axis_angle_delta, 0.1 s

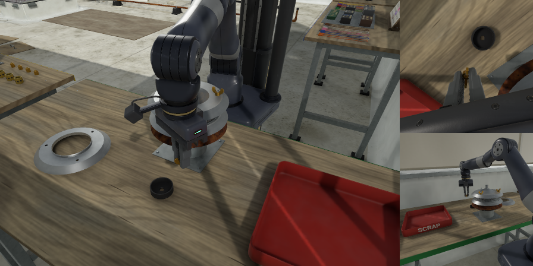R 582 226 125, 0 -1 -100, -25 -97 1, 11. Base. Camera 891 510 507, -64 -49 -60, -61 79 0

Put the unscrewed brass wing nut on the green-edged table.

position: 2.1 2.6 -5.0; rotation: 0.03 -0.07 -1.00 5.5; gripper: 0.0
base: 0.0 0.0 0.0
